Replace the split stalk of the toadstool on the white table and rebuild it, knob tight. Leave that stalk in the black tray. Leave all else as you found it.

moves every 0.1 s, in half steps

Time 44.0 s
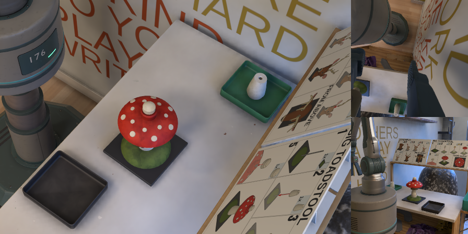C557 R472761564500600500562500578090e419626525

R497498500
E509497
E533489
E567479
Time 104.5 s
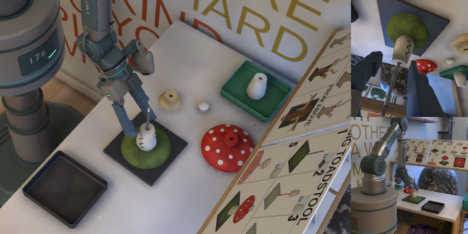C557 R510802440556574462556500583062e466659470

R516522484
R509514489499502498500
R504508492
R500502497
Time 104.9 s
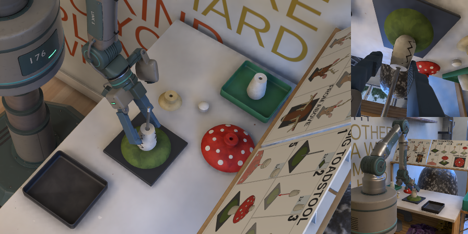C557 R513806437556573461557500582062e469663468

hold
hold
R497498500500500500475
hold
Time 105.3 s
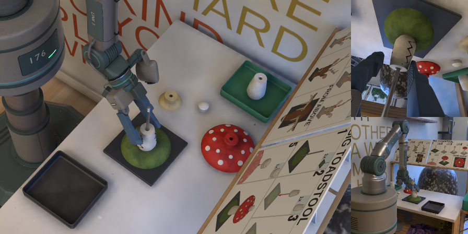C557 R513806437556573461557500582050e469663467

hold
hold
hold
hold
R498474501
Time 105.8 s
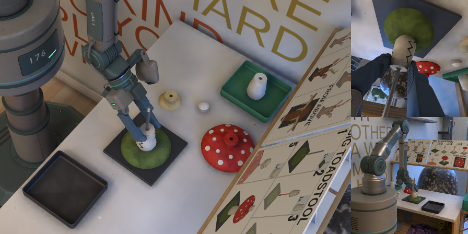C557 R513806437556573461557500582044e469663467

R498448501
R497420502
R497402502
R497394500
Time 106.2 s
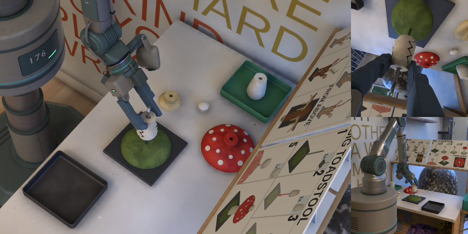C557 R513789437556573461557499582043e459650474

R496392501
R498392501
R498392501
R497394500
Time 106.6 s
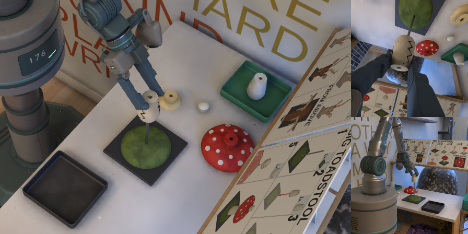C557 R513766438556573461557500582043e442636487

R492398496500502500500
R472424478500508500500
R448462459500514500500
R425518441500520500500
